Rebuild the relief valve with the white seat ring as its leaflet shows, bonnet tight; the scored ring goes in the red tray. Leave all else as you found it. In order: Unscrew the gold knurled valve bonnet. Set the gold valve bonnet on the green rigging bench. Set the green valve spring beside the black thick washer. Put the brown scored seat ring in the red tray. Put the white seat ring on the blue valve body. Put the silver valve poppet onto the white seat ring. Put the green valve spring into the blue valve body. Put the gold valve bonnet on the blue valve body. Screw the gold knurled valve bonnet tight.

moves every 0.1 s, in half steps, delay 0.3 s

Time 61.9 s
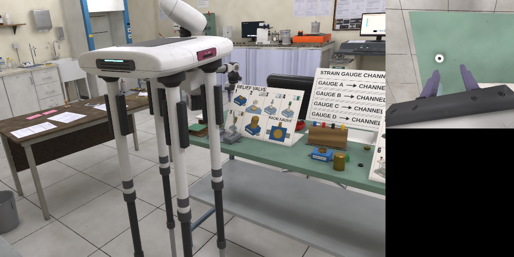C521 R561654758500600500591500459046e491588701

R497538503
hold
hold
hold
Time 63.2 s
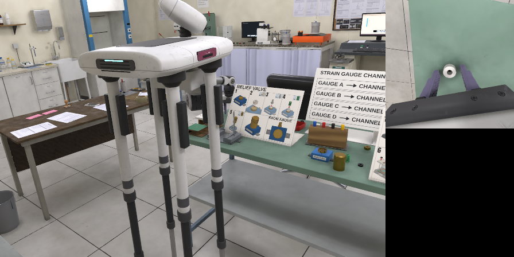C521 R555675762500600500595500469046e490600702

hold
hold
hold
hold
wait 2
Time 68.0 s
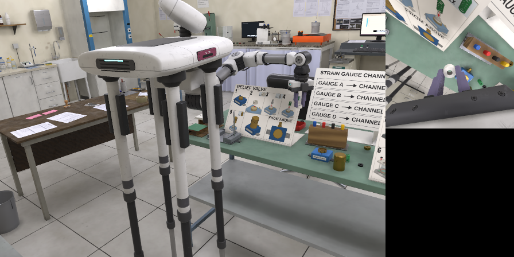C521 R626623615499600500599501516025e558571674

R541566417499492497500
R538570424501492498500
R534574429501494498500
R527576444501494498500
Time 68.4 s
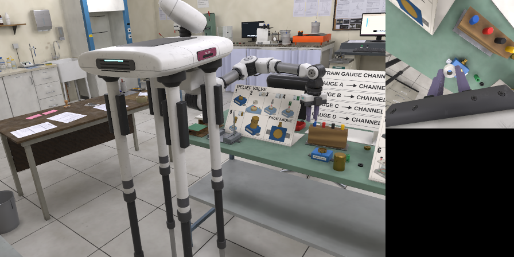C521 R636637593499600500597501522025e573576661

R519572462500492500500
R511562480498492499500
R504550493499494497500
R501530498
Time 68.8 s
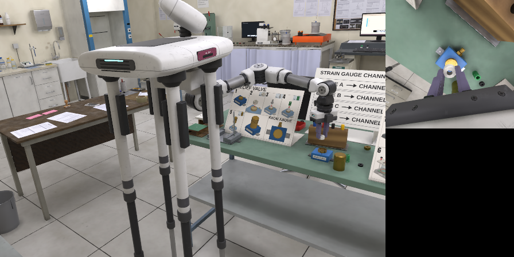C521 R643653579500600501596500528025e582585648

R500510500500498500500
hold
hold
R500504500
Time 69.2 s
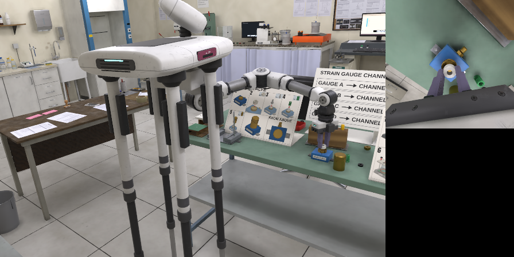C521 R644662578500600500595500531025e585590645

R498508499
R498510499
R500508500
R500506500
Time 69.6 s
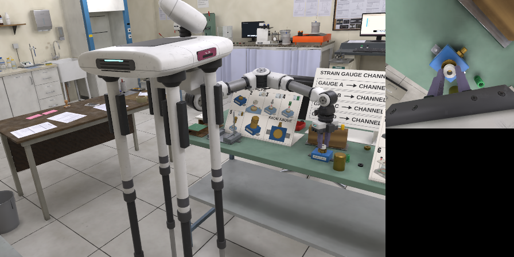C521 R644662578500600500595500532025e585590645

R500506500
hold
R500502500
hold
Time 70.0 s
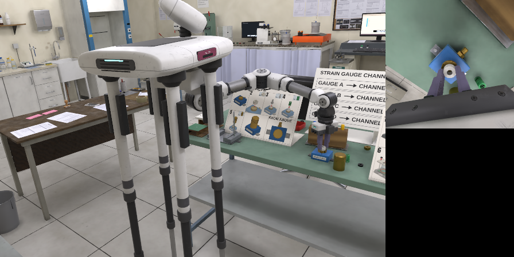C521 R643664578500600500595500532025e585591645

hold
R500500500500500500512
hold
hold
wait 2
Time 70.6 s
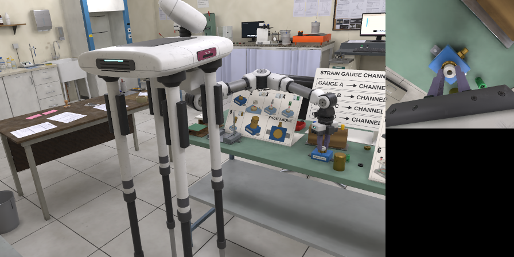C521 R643665578500600500595500532025e585591645

hold
R500484500500504500500
R499458502500512500500
R499432510500516500493
R496418524500516500500
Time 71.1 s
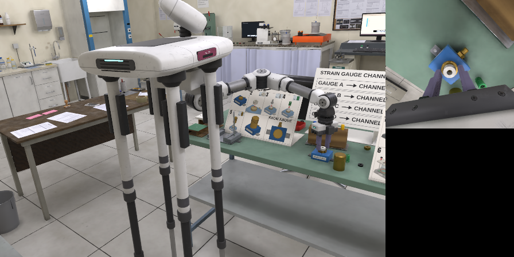C521 R643664578500600500595500531037e585591645

R493414540499516502500
R491412552497516501500
R492416563500516500500
R489420570500516500500
